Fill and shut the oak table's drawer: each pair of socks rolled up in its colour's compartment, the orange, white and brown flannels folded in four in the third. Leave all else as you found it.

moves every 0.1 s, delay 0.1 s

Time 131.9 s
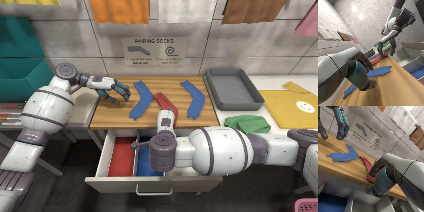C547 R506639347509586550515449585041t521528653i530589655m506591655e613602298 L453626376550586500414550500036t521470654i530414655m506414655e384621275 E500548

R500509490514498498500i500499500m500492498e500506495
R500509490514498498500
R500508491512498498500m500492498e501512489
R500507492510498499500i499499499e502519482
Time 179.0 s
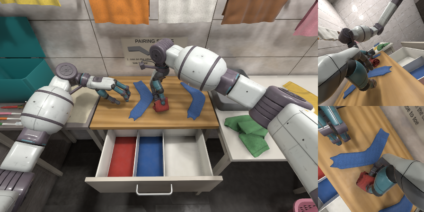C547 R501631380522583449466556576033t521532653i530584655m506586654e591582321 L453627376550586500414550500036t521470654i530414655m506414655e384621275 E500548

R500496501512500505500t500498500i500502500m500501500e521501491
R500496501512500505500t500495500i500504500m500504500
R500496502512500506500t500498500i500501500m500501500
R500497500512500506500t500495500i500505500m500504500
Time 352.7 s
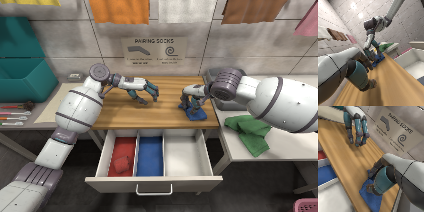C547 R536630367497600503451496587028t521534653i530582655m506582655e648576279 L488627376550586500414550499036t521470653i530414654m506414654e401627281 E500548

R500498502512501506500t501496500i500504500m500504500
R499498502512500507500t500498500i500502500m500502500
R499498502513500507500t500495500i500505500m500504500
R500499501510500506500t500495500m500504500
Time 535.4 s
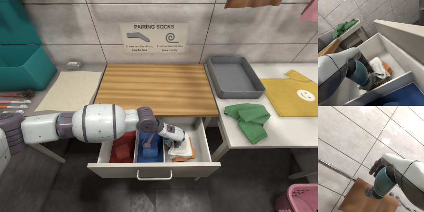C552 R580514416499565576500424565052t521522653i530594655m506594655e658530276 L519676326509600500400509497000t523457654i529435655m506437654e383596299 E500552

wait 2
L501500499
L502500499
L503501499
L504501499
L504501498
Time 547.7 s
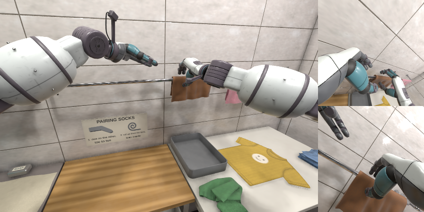C521 R532534437481565574483424563052t521522653i530594655m506594655e638543313 L492512412588541523525500403064t521484653i530400655m506399654e381542296 E485522

hold
hold
hold
hold
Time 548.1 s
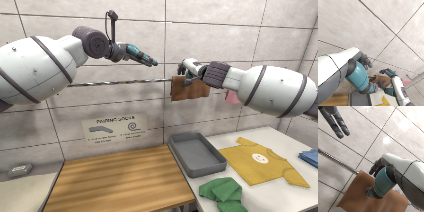C521 R531534437480565574483424563052t521522653i530594655m506594655e638544313 L492512412588541523525500403064t521484653i530400655m506399654e381542296 E485522

hold
hold
Rt501501500m500499500
Rt501505500i500496500m500496500
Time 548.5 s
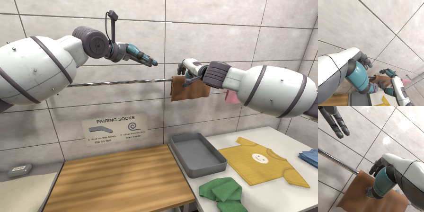C521 R531534437480565574483424563052t521522653i530594655m506594655e638544313 L492512412588541523525500403064t521484653i530400655m506399654e381542296 E485522

Ri500495500m500495500
Rt500504500i500495500m500495500
Rt500503500i500495500m500495500
Rt500503500i500495500m500495500
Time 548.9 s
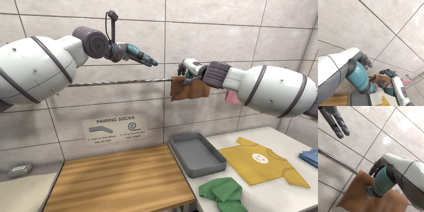C521 R531534437480565574483424563042t522527653i530589655m506589655e638544313 L492512412588541523525500403064t521484653i530400655m506399654e381542296 E485522

Rt500503500i500495500m500495500
Rt500503500i500495500m500495500
Rt500503500i500495500m500494500
Rt500503500i500495500m500494500
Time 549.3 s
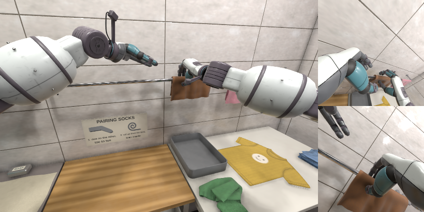C521 R531534437480565574483424563031t522531653i530582655m506581655e638544313 L492512412588541523525500403064t521484653i530400655m506399654e381542296 E485522

Rt499504500i500495500m500494500
Rt499504500i500495500m500494500
Rt500504500i500495500m500494499
R500500500t500504500i500494500m500493499
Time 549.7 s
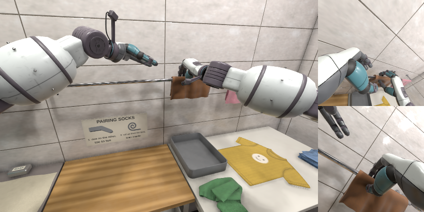C521 R531534437480565574483424562022t521534653i530577655m506577655e638544313 L492512412588541523525500403064t521484653i530400655m506399654e381542296 E485522

Rt500504500i500494500m500498499
Rt500505500i500493499
Rt500506500i500497499
Rt500503499i500494498m500497499
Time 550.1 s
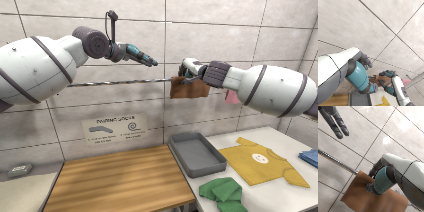C521 R531534437480565574483424562020t521536654i530575656m506576655e638544313 L492512412588541523525500403064t521484653i530400655m506399654e381542296 E485522

Rt500507498i500491498m500495499
Rt501510497i500489497m500494498
Rt501512497i500488497m501494498
hold
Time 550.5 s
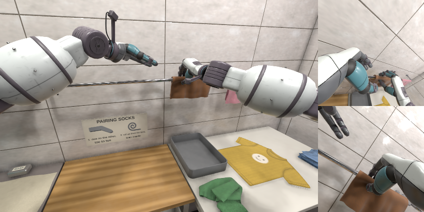C521 R531534437480565574483424562019t521536654i530575656m505575655e638544313 L492512412588541523525500403064t521484653i530400655m506399654e381542296 E485522

hold
hold
hold
hold
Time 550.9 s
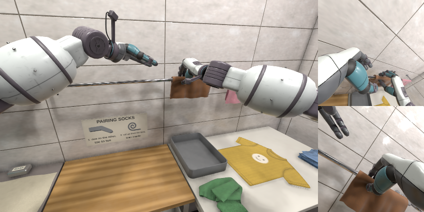C521 R531533437480565574483424562018t521536654i531575656m506575655e638544313 L492512412588541523525500403064t521484653i530400655m506399654e381542296 E485522

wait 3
R500501499
R500500498
hold
R500499498
R501499497
hold
R501498496
hold
R501497496
hold
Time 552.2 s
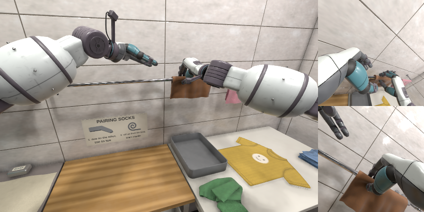C521 R532533436481565574483424563018t521536653i531575656m506575655e638543312 L492512412588541523525500403064t521484653i530400655m506399654e381541296 E485522

R501497496
R501497496
hold
R501499497i499489496
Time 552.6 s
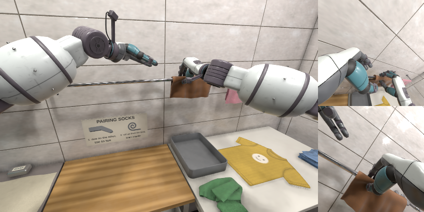C521 R532532436480565574483424562018t521536653i531574656m506575655e639543312 L492512412588541523525500403064t521484653i530400655m506399654e381541296 E485522

R500499498m500495498
R500500499
R501500499
hold
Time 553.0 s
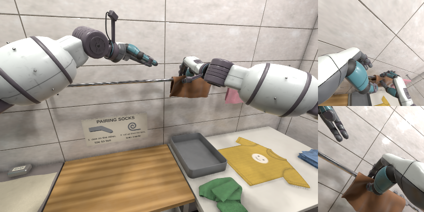C521 R532531435480565574483424562012t521539653i530572655m506572654e639543312 L492512412588541523525500403064t521484653i530400655m506399654e381542296 E485522

R500501500
R500502501
R500502501 L500501501
R501501501
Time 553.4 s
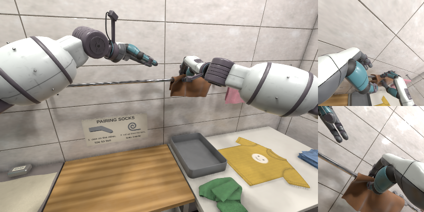C521 R532531434480564574483424562008t522543652i530570654m506572654e639543312 L492512412588541523525500403064t521484653i530400655m506399654e381542296 E485522

R501501500m500497499
hold
R500501500
R500501500
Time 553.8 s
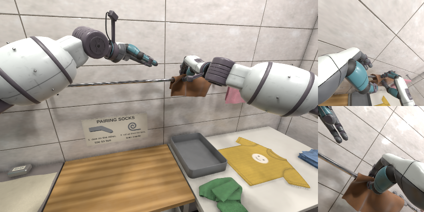C521 R532531434480565574483424562005t522544652i530568654m506572654e639543312 L492512412588541523525500403064t521484653i530400655m506399654e381542296 E485522

R501500500
R501500500t500505499i500496499
R501500499
R501499499
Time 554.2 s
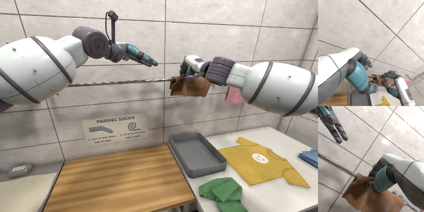C521 R532530434480565574483424562004t522544652i530567654m506571654e640543311 L492512412588541523525500403064t521484653i530400655m506399654e381542296 E485522

R501499499i499495499m500498500
R500499499
R500499499t500505499m500498500
R500498499t501506498i500494498m500498499
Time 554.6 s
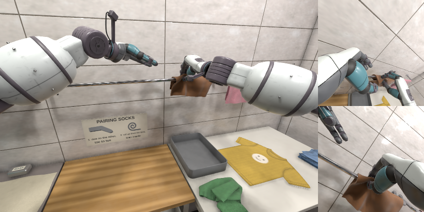C521 R532530433480565574483424562003t521544652i529567654m506569654e640543311 L492512412588541523525500403064t521484653i530400655m506399654e381542296 E485522

hold
R500499499t501507498
hold
Rm500499500
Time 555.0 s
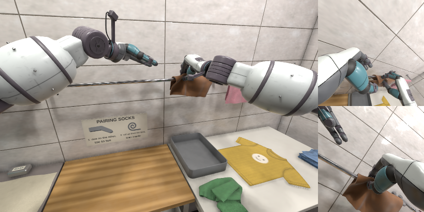C521 R532529433480565574483424562003t522544652i530566654m506568653e640542311 L492512412588541523525500403064t521484653i530400655m506399654e381542296 E485522

hold
hold
hold
hold
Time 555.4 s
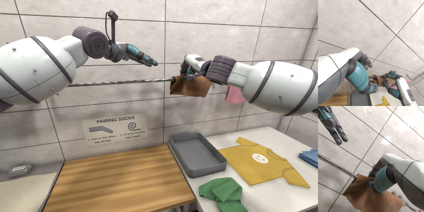C521 R532529433480565574483424563003t522544652i530566654m506568653e640542311 L492512412588541523525500403064t521484653i530400655m506399654e381542296 E485522

hold
hold
hold
hold
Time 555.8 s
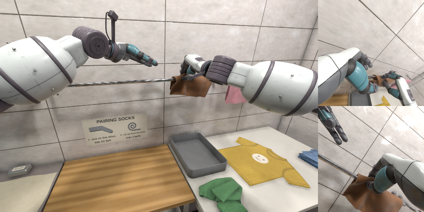C521 R532529433480565574483424563003t522544652i530566654m506568653e640542311 L492512412588541523525500403064t521484653i530400655m506399654e381542296 E485522

R501499500498500501500
R501497501496500502500
R501495502495499502500
R501495503493498502500
